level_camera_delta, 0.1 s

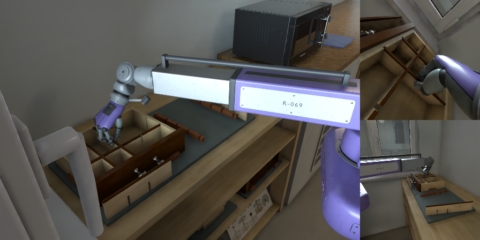R -241 557 775, -5 99 10, -65 5 -75, 1, tips 16 40 122, 21 56 121, 4 56 122, -9 32 78, -19 33 70. Base. Camera 646, -2 53 85, 100 3 0

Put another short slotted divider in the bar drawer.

R500499500500500500501t500500500i500501500m500501500r500500500l501499501 B500500500
